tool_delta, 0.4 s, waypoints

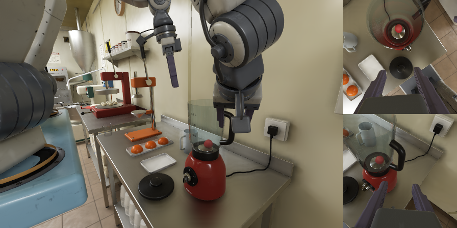R 153 126 371, 26 71 66, 93 0 -36, 44. L 11 30 536, 17 99 1, 7 0 -100, 50. Camera 1357, -1 25 97, 100 2 0

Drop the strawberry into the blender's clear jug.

done
